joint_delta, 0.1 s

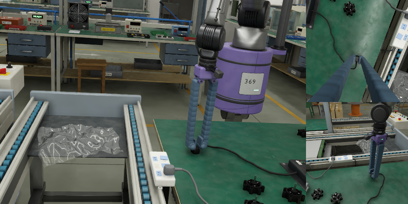R joints 38 52 105 -1 23 -45, 570 -427 44, 0 0 -100, 13 -99 0, 16. Torso joints 251. Camera 1755 -884 613, -93 21 -32, 19 98 8

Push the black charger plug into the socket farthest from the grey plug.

R492483472501545602484
